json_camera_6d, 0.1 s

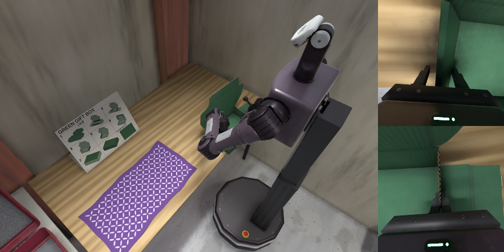R 373 -55 1708, -31 36 88, 69 -56 47, 4. L 192 108 1561, -1 64 77, 71 -54 45, 56. Base. Camera 2073, 1 -64 -77
{"right": {"position": [0.373, -0.055, 1.708], "rotation": [-0.659, -0.748, 0.077, 0.685, -0.556, 0.471], "gripper": 0.004}, "left": {"position": [0.192, 0.108, 1.561], "rotation": [-0.705, -0.550, 0.448, 0.710, -0.540, 0.453], "gripper": 0.056}, "base": [0.000, 0.000, 0.000]}

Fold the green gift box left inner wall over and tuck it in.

{"right": {"position": [0.376, -0.048, 1.716], "rotation": [-0.668, -0.739, 0.092, 0.683, -0.558, 0.471], "gripper": 0.004}, "left": {"position": [0.191, 0.109, 1.562], "rotation": [-0.705, -0.547, 0.452, 0.710, -0.536, 0.457], "gripper": 0.026}, "base": [0.000, 0.000, 0.000]}
